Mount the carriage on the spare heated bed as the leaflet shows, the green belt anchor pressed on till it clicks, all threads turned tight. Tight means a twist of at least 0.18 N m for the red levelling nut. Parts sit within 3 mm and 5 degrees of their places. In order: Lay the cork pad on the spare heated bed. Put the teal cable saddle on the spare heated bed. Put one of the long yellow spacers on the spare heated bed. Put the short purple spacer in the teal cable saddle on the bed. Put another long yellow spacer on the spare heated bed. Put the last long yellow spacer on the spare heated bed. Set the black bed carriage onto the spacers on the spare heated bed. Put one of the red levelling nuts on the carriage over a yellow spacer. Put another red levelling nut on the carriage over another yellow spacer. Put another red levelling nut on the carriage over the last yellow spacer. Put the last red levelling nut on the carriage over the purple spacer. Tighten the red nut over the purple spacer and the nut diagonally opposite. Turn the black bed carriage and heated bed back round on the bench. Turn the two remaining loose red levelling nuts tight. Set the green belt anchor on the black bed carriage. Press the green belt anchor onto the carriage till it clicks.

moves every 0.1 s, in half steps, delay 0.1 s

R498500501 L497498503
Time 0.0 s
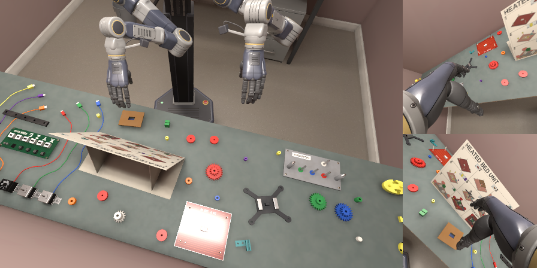C562 R431674386500600500503500400096t515488623i521606624m504606625r487607622l472604602e478664449 L540650377500600500497500600096t515512623i521394624m504394625r487393622l472396602e588643445

B501502497
B505507489
R499498502 B511513478
B516520467
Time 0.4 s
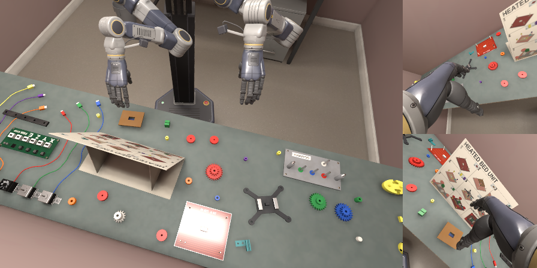C562 R430674386500600500501500400096t515488623i521606624m504606625r487607622l472604602e478664449 L538650375500600500499500600096t515512623i521394624m504394625r487393622l472396602e589643443

B521526458
B526531449
L502500501 B530535441
B534538434
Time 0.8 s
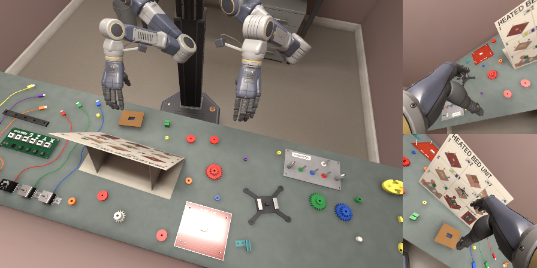C562 R427674382500600500487500401096t515488623i521606624m504606625r487607622l472604602e482664439 L532650356500600500513500599096t515512623i521394624m504394625r487393622l472396602e591643420

B536541429
B538543426
B539545424
B540545423
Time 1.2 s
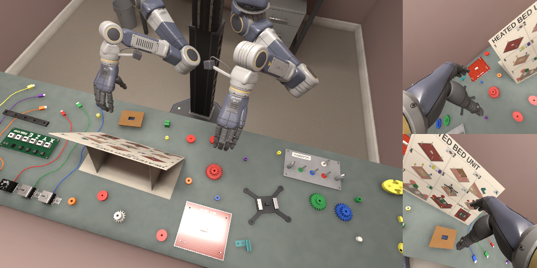C562 R420674379500600500465500406096t515488623i521606624m504606625r487607622l472604602e487664423 L517650330500600500535500594096t515512623i521394624m504394625r487393622l472396602e589643381

B540544423
B538543426
B536541430
B533538435
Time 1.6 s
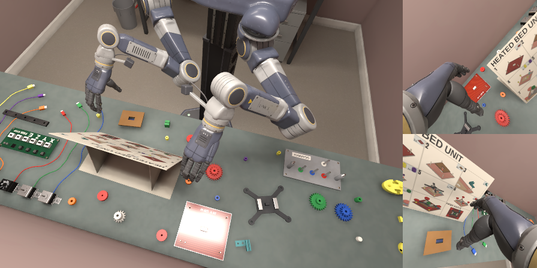C562 R411674377500600501442501418096t515488623i521606624m504606625r487607622l472604602e487664400 L493650304500600501558500582096t515512623i521394624m504394625r487393622l472396602e572643330

B529534442
B525529450
B520524459
B515518469
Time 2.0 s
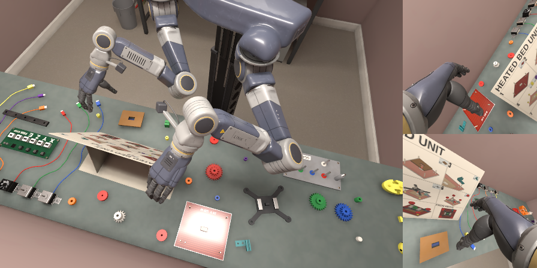C562 R406674377500600501431500427096t515488623i521606624m504606625r487607622l472604602e484663390 L476650293500600501569500573096t515512623i521394624m504394625r487393622l472396602e560643309

B510512480
B505506490
hold
hold
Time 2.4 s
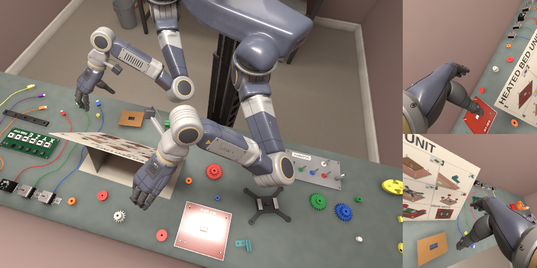C562 R404674377500600500427500431096t515488623i521606624m504606625r487607622l472604602e483664384 L470650290500600500573500569096t515512623i521394624m504394625r487393622l472396602e553643299

hold
hold
hold
hold
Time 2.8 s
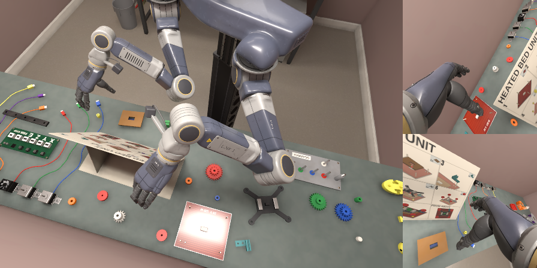C562 R404674377500600500428500431096t515488623i521606624m504606625r487607622l472604602e483664385 L470650290500600500572500569096t515512623i521394624m504394625r487393622l472396602e553643299

hold
hold
hold
Lr500504501
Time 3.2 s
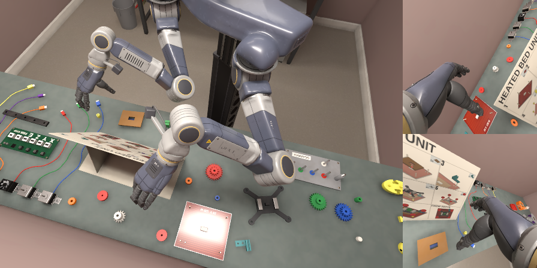C562 R404674377500600500428500431096t515488623i521606624m504606625r487607622l472604602e483664385 L470650290500600500572500569096t515512623i521394624m504394625r487393622l472396602e553643299

Li501500500m501500500r500524499l501512505
Li502500500m502500500r501557481l504543504
Li502500500r502558455l507562480
Lr503535451l505547455
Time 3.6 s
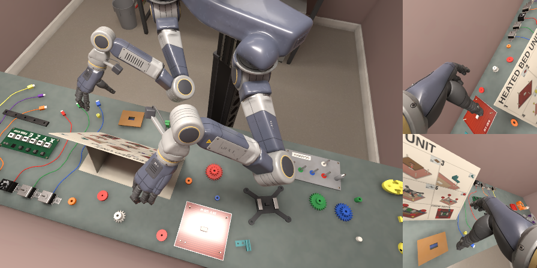C562 R404674377500600500428500431096t515488623i521606624m504606625r487607622l472604602e483664385 L470650290500600500572500569096t515512623i523395624m505394625r488440611l475428608e553643299

Lr501509469l502519458
Ll500501480
Lr500500495l501499493
R499502510 L498492506500502500500t500499500i500502501m500501500
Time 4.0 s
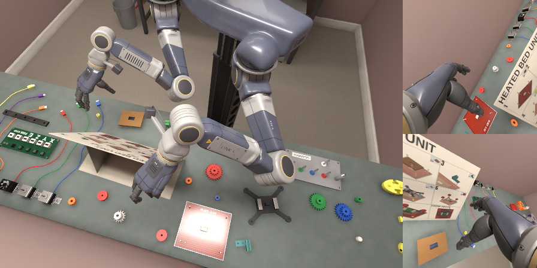C562 R404674377500600500428500431096t515488623i521606624m504606625r487607622l472604602e483664385 L470650290500600500572500569096t515512623i523394624m506394625r490460569l478462563e553643299

R494510529500502500500 L494474515500512500500t500494502i500504502m500503501r500500497l501500497
R487520554500504500500 L485462531500522500500t500499500i500501500m500501500r500499499l500500499
R483530576500506500500 L470470556500530500500m500501500
R481536592500508500500 L458484576500534500500
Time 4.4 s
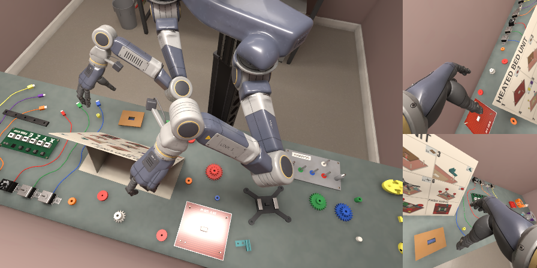C562 R402678387500600500426500433096t515488623i521606624m504606625r487607622l472604602e479667386 L466644296500600501582500557096t515510624i523400626m506396626r490460566l479461559e549640298

R479538600500508500500e455518506 L454492583500536500500t500501500i501496499e456490494
R478538602500508500500e446514506 L454496583500536500500e455492496
R479538600500508500500 L454500583500534500500e451496499
R479538600500508500500 L456500583500536500500e446496502
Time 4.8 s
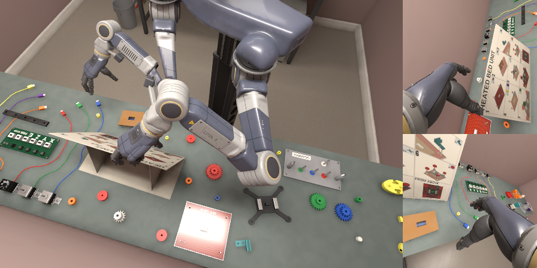C562 R397686409500600500422500438096t515488623i521606624m504606625r487607622l472604602e468671388 L456644314501600500594499533096t515511623i524396625m506396626r490460566l479461559e538638297

R478538602500508500500 L456498585500536500500e443496503
R479538600500508500500 L454498583500536500500e443496505
R481536590500508500500 L454500583502536501500e442496509
R484532579500506500500 L456500583501534502500
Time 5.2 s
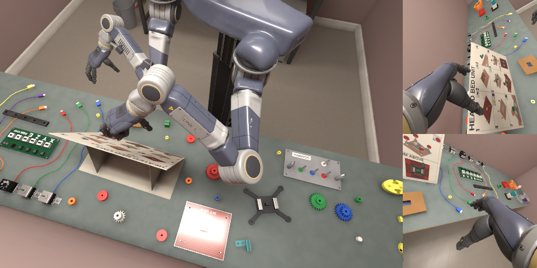C562 R392694428500600500418500442096t515488623i521606624m504606625r487607622l472604602e455674392 L447644330501600500600499509096t515511623i524396625m506396626r490460566l479461560e529637298

R487524563500504500500 L457498581499534502500
R492516545500504500500 L457498581500536500500
R496508524 L457500581500536500500
L457500581502536501500e439492525
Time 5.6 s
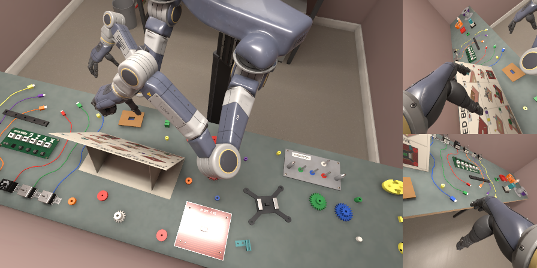C562 R389699440500600499417500445096t515488623i521606624m504606625r487607622l472604602e445677399 L437644348501600500598499482096t515511623i524396625m506396626r490460566l479461560e514636301

L457498579501536502500
L457498579499534502500
L457498581500534500500
L459500582500536500500
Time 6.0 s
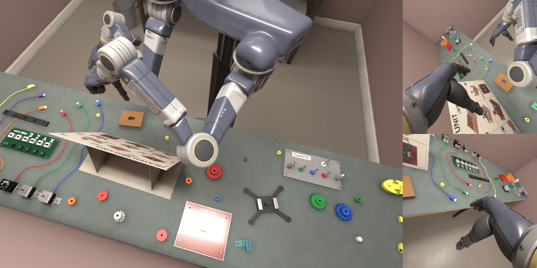C562 R389699440500600500417500445096t515488623i521606624m504606625r487607622l472604602e444678399 L426644366501600500590499456096t515511623i524396625m506396626r490460566l479461560e500633308

L459502582501536502500
L460510578501536502500e450494546
R504498501 L465532567500536500500e459508545
L473556551500534500500e470532540
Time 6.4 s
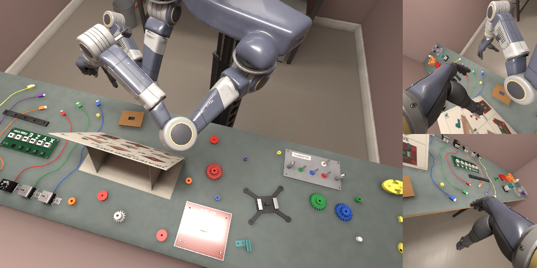C562 R389699440500600500417500445096t515488623i521606624m504606625r487607622l472604602e445678399 L416647385501600499572499430096t515511623i524396625m506396626r490460566l479461560e484633322

L486576529502534501500e489548524
L497586512501536502500e503552511
L504590501501536502500e508552508
L504590499499536502500e507550512
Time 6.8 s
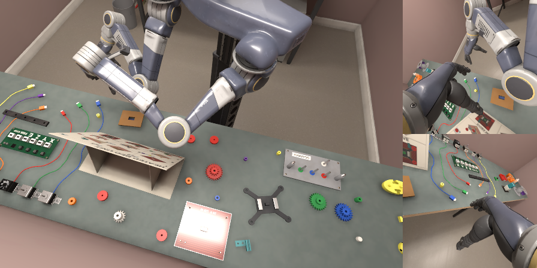C562 R389699440500600500417500445096t515488623i521606624m504606625r487607622l472604602e445678399 L413663389501600500553500415096t515511623i524396625m506396626r490460566l479461560e483640325

L502592499500536500500e504544516
L502592501500536500500e500540521
L502590501499534502500e500536523
L504590501499536502500e497530526
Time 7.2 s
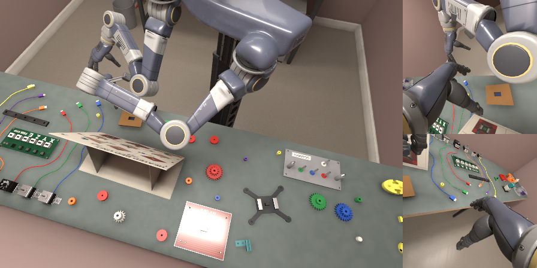C562 R389699440500600500417500445096t515488623i521606624m504606625r487607622l472604602e445678399 L413686389500600500525500403096t515511623i524396625m506396626r490460566l479461560e484652330

L504590499500536500500e491524531
L504588499500534500500e488520534
L502584501499532502500e485516537
L502576501499528502500e485512537
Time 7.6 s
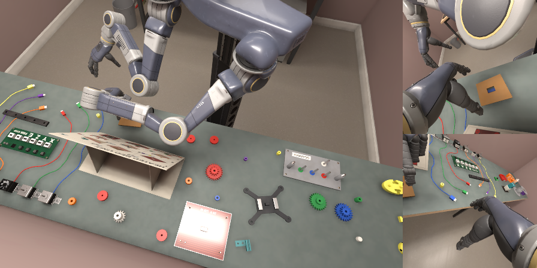C562 R389699440500600500417500445096t515488623i521606624m504606625r487607622l472604602e445678399 L413704389501600500502500400096t515511623i524396625m506396626r490460566l479461560e482656335

L504560499500516500500e491510526
L504542499500506500500
L502522499
hold
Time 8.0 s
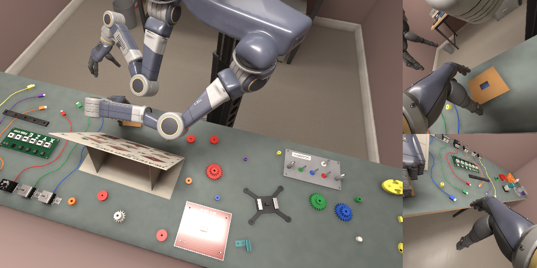C562 R389699440500600500417500445096t515488623i521606624m504606625r487607622l472604602e445678399 L414717389501600500491500400096t515511623i524396625m506396626r490460566l479461560e480659341

hold
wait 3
L504496501
R504498499
hold
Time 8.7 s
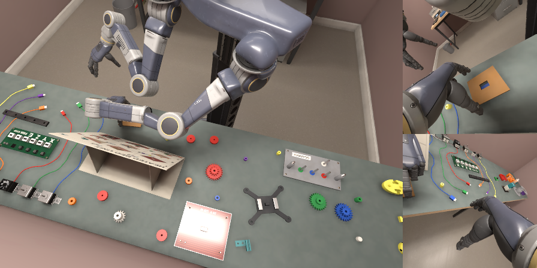C562 R389699440500600500417500445096t515488623i521606624m504606625r487607622l472604602e445678399 L414716389500600500492500400096t515511623i524396625m506396626r490460566l479461560e480659341

L504498499
hold
L504502501
L504512501
L504520499
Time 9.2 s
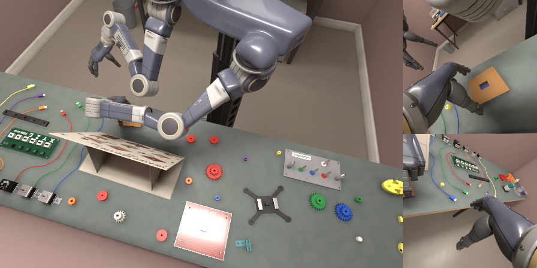C562 R390699440500600500417500445096t515488623i521606624m504606625r487607622l472604602e445678399 L414716389500600500492500400096t515511623i524396625m506396626r490460566l479461560e480659341

R502498501 L504522499
L504522501
L504518501
L504514501
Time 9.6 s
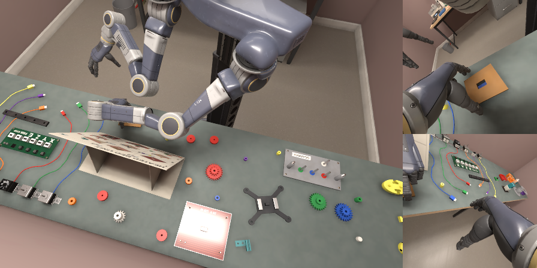C562 R389699440500600500417500445096t515488623i521606624m504606625r487607622l472604602e445678399 L414721389501600500491500400096t515511623i524396625m506396626r490460566l479461560e481661343

L502512499
L502508499
hold
hold
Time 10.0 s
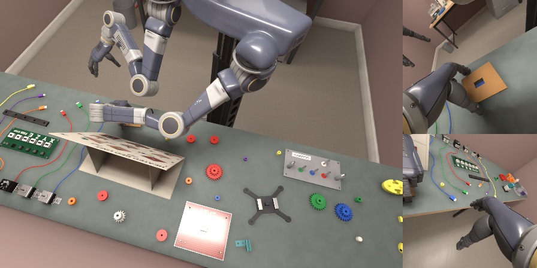C562 R389699440500600500417500445096t515488623i521606624m504606625r487607622l472604602e445678399 L414724389501600500492500400096t515511623i524396625m506396626r490460566l479461560e481662344

Lt500499501i500502501m500501500
Lt500495501i500505501m500504500
Lm500504500
Lt500494501i500504500m500504500
Lt500495500i500503500m500505500
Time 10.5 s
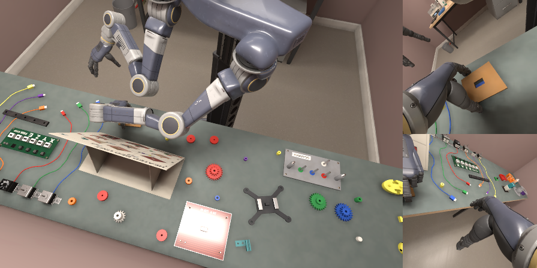C562 R389699440500600500417500445096t515488623i521606624m504606625r487607622l472604602e445678399 L414724389500600500492500400089t515505625i524402626m506400625r490460566l479461560e481662344

Lt500496500i500503500
Lt500497500i500503500m500505500
L502500501t500496500m500505500
Lt500501500i500498500m501500500
Lt500495501i499500500m500501500r500500499
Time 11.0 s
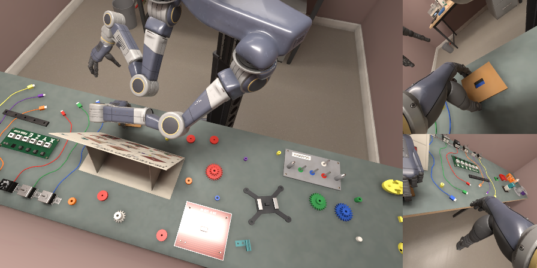C562 R389699440500600500417500445096t515488623i521606624m504606625r487607622l472604602e445678399 L414724389501600500492500400082t515502624i524405626m506405625r490460566l479461560e481662344

Lt500489501i500504500m500504500r500500497l500499498
Lt500484501i500507501m500507500l501500497
Lm500508500r500500497l501499497
Li500507501m500509500r500500497l501499497
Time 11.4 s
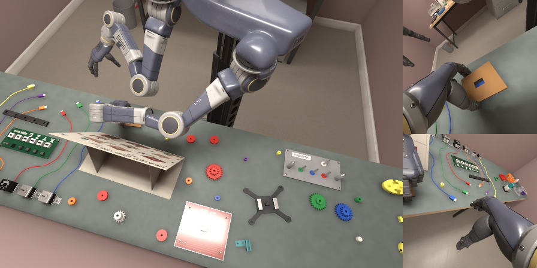C562 R389699440500600500417500445096t515488623i521606624m504606625r487607622l472604602e445678399 L414724389500600500492500400080t515499625i524405626m506405625r490460563l479461557e481662344

Lr500500497
Lr500500497l500500498
Lr500499497l500500498
hold
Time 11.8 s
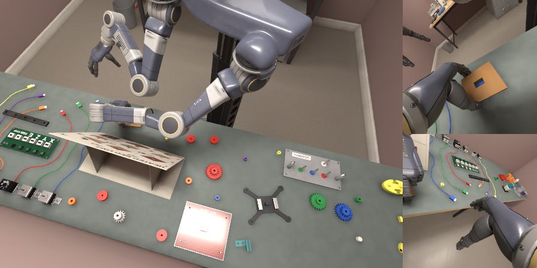C562 R389699440500600500417500445096t515488623i521606624m504606625r487607622l472604602e445678399 L414724389500600500492500400079t515499625i524405626m506405625r490460560l479460554e481662344

Lr500499497l500499498
hold
hold
Lr499499499l500499499
hold
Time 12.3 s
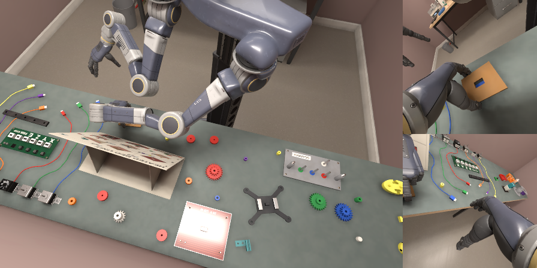C562 R389699440500600500417500445096t515488623i521606624m504606625r487607622l472604602e445678399 L414724389500600500492500400079t515499625i524405626m506405625r490458556l478458551e481662344

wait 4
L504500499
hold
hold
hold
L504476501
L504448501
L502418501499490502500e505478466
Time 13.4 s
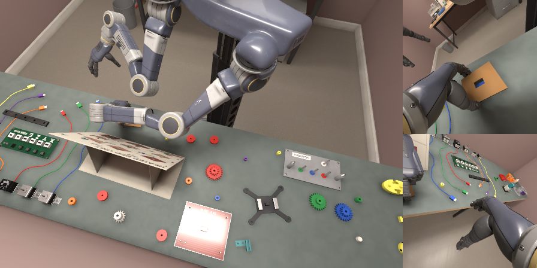C562 R389699440500600500417500445096t515488623i521606624m504606625r487607622l472604602e445678399 L414723389501600500492500400079t515499625i524405626m506405625r489458556l478458551e481662343

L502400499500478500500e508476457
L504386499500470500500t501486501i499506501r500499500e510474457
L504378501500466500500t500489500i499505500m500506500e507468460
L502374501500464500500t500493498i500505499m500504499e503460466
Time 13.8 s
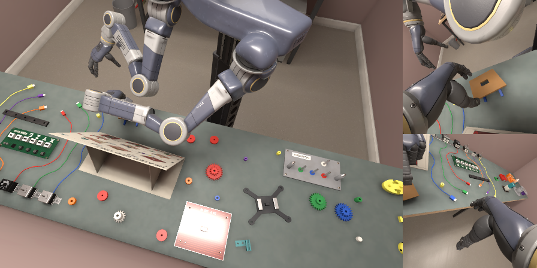C562 R390699440500600500417500445096t515488623i521606624m504606625r487607622l472604602e445678399 L414702389500600500506500400061t516488626i524411627m506413625r490458556l478458551e483657335

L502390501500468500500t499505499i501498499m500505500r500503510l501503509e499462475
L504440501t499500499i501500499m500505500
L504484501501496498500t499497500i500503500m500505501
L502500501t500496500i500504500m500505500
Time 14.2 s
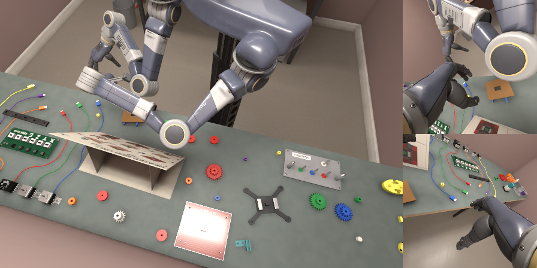C562 R390699440500600500417500445096t515488623i521606624m504606625r487607622l472604602e445678399 L414680389500600499526499404056t515486625i524412626m506418625r490460564l479461558e483650329

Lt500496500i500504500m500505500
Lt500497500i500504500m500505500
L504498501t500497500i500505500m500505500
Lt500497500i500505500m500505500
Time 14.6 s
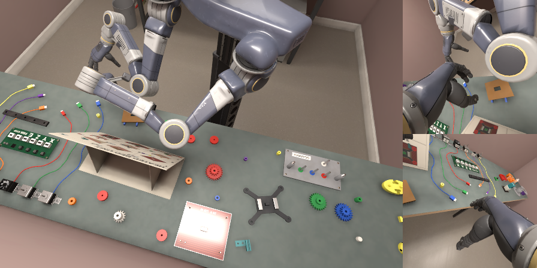C562 R389699440500600500417500445096t515488623i521606624m504606625r487607622l472604602e445678399 L414680389501600500527499404044t515481625i524418626m506425625r490460566l479461560e483650329

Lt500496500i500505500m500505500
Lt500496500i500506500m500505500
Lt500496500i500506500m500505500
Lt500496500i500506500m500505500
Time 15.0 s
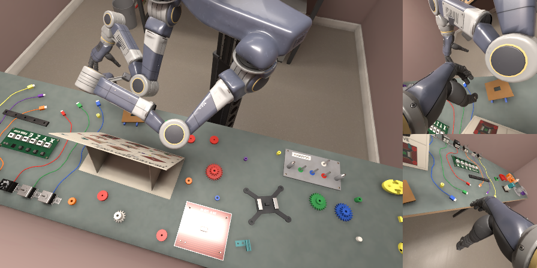C562 R389699440500600500417500445096t515488623i521606624m504606625r487607622l472604602e445678399 L414680389501600500526499404033t515476625i524425626m506431625r490460566l479461560e483650329

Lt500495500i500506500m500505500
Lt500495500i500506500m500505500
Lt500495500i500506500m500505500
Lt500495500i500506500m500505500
